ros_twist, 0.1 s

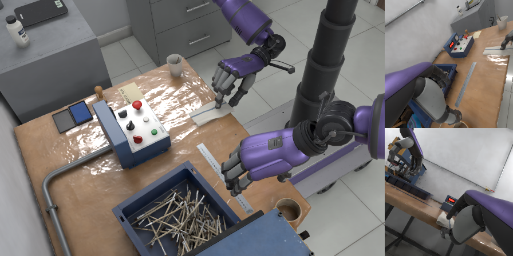R 494 -45 6, 68 23 -69, 71 0 70, 18, tips 27 51 216, 27 115 218, 11 76 127, -17 70 113, -37 69 102. L 631 360 157, 0 0 -100, -82 57 0, 112, tips 26 -13 218, 37 -151 219, 7 -151 219, -22 -152 213, -48 -156 191. Camera 1043 774 1129, -27 -55 -79, -87 50 -5

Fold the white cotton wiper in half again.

right_twist: {linear: {x: -0.016, y: 0.001, z: 0.010}, angular: {x: 0.00, y: 0.00, z: 0.00}}
right_gripper: {position: 0.017}
right_thumb: {thumb_x: 0.001, thumb_y: -0.021, thumb_z: 0.014}
right_index: {index_x: 0.002, index_y: 0.020, index_z: 0.012}
right_middle: {middle_x: -0.002, middle_y: -0.001, middle_z: -0.013}
right_ring: {ring_x: 0.001, ring_y: 0.007, ring_z: -0.010}
right_little: {little_x: -0.007, little_y: 0.002, little_z: -0.012}
left_twist: {linear: {x: 0.000, y: 0.000, z: 0.000}, angular: {x: 0.00, y: 0.00, z: 0.00}}
left_gripper: {position: 0.112}
left_thumb: {thumb_x: 0.000, thumb_y: 0.000, thumb_z: 0.000}
left_index: {index_x: 0.000, index_y: 0.000, index_z: 0.000}
left_middle: {middle_x: 0.000, middle_y: 0.000, middle_z: 0.000}
left_ring: {ring_x: 0.000, ring_y: 0.000, ring_z: 0.000}
left_little: {little_x: 0.000, little_y: 0.000, little_z: 0.000}
